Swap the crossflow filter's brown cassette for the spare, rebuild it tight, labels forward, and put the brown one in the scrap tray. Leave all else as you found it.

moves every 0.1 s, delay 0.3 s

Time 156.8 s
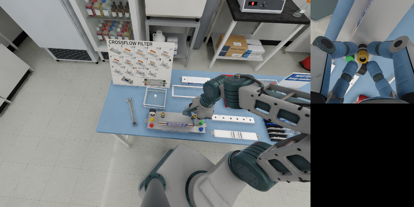C563 R552653304500600500543500590030t500476657i525500657m500525658r476500658e580546251 E543562

R500500500500559500500t500505500i496500500m500494500r506500500
R500500500500559500500
R500500500500556501500t500505500i496500500m500494500r506500500
R500500500500536500500t500504500i495500500m500495499r504500499
Rr503500500
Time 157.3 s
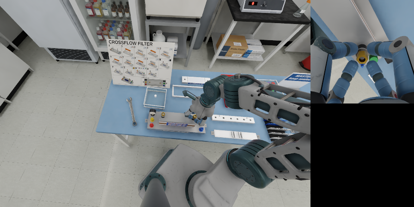C563 R552653304500600500600500504026t500478657i523500657m500523658r478500658e580546251 E543562

Rt500502499i497500499m500496498r504500498
R500500500500496500500t500506496i491500495m500489494r512500494
R500500500500476500500t500510494i486500491m500484491r517500490
R500499500500454500500i486500492r517500491
R500499500500442500500t500510495i485500492m500483491r518500490
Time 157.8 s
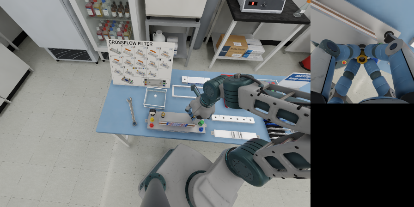C563 R552653304500600500593500463016t500483657i518500657m500517657r482500658e579546251 E543562

R500499500500440500500t500512494i483500490m500480489r521500488
R500499500500440500500t500514492i480500488m500478487r523500486
R500499500500441500500i479500487m500477486r524500485
R500498500500441500500
R500498500500441500500
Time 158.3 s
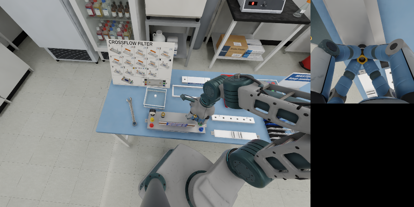C563 R552653304500600500588500548012t500484656i516500656m500515656r484500656e579546251 E543562

R500499500500440500500
R500498500500440500500
R500498500500441500500
R500499500500441500500
R500498500500441500500
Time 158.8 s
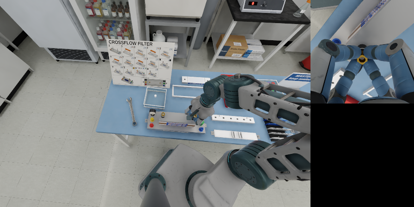C563 R552653304500600500498500600012t500484656i516500655m500515656r485500656e580546251 E543562

R500498500500440500500
R500499500501440500500
R500498500501441500500
R500498500500441499500
R500499500500440499500
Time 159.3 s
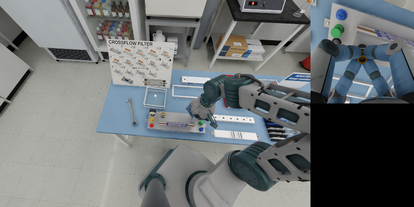C563 R552653304499600500410500544012t500484656i516500655m500515656r485500656e580546252 E543562

R500498500500440500500
R501498500501441500500
R500499500501441500500
R500498500500441499500t500510495i484500492m500482490r518500490
R500498500500441499500t500504498i495500497m500494497r506500497
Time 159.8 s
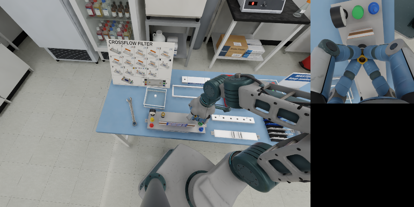C563 R552653304500600500419499441012t500484656i516500655m500515656r485500656e580546252 E543562

R500499500500444500500t500499500i501500500m500501500r499500500
R501499500501464500500t500497500i503500500m500503500r497500500
Rt500496500i504500500m500504500r496500500
R500499500500498500500
R500500500i501500500
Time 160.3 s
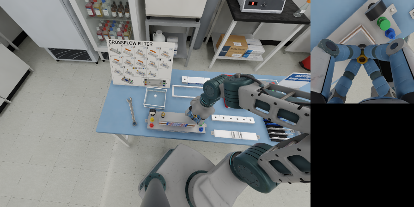C563 R552653304500600500509500400015t500483656i518500656m500517657r483500657e580546252 E543562

Rt500498500i501500500m500503500r497500500
Rt500497501i502500501m500504501r497500501
R500500500500504500500t500497501i503500501r497500500
R500500500500524500500
R500500500500546500500i502500501r498500500
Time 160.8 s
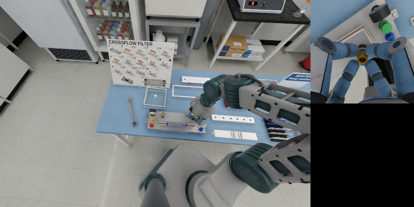C563 R552652304500600500514500401024t500479656i521500656m500521656r479500657e580546251 E543562

R500499499500556500500m500501500
R500499499500558500500
R500500500500559501500
R500500500500559501500
R500500500500558500500t500499500
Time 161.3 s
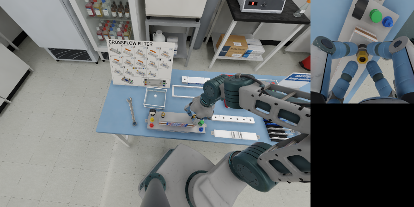C563 R552652304500600500451500413029t500476657i524500657m500524657r476500657e580546251 E543562

R500500500499558500500
R500500500499558500500
R501499500500558500500
R500499500500559500500
R500500500500559501500
